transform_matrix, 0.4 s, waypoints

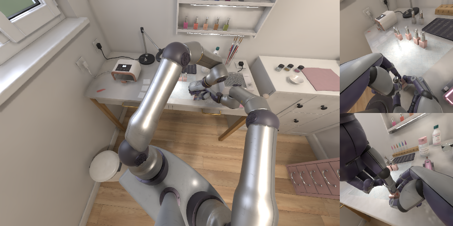R 562 215 32, -48 69 -54, 82 58 0, 27, tips 16 30 137, 24 73 138, 5 73 137, -11 28 71. L 556 220 64, 20 -9 -98, 35 -92 16, 0, tips 14 -37 136, 23 -63 138, 6 -35 92, -11 -28 72. Camera 24 41 678, 41 31 -86, 61 -79 0
right matrix: -0.316 0.818 -0.481 0.562 0.443 0.575 0.688 0.215 0.839 0.004 -0.544 0.032; gripper: 0.027; thumb: 0.016 0.030 0.137; index: 0.024 0.073 0.138; middle: 0.005 0.073 0.137; ring: -0.011 0.028 0.071
left matrix: 0.916 0.349 0.199 0.556 0.373 -0.923 -0.095 0.220 0.151 0.161 -0.975 0.064; gripper: 0.000; thumb: 0.014 -0.037 0.136; index: 0.023 -0.063 0.138; middle: 0.006 -0.035 0.092; ring: -0.011 -0.028 0.072

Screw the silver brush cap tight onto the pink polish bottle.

right matrix: -0.316 0.818 -0.481 0.561 0.443 0.575 0.688 0.215 0.839 0.004 -0.544 0.032; gripper: 0.012; thumb: 0.018 0.041 0.134; index: 0.024 0.069 0.137; middle: 0.005 0.067 0.136
left matrix: 0.969 -0.219 0.115 0.557 -0.197 -0.964 -0.179 0.222 0.150 0.151 -0.977 0.064; thumb: 0.019 -0.060 0.128; index: 0.022 -0.041 0.128; middle: 0.005 -0.033 0.087; ring: -0.011 -0.028 0.070
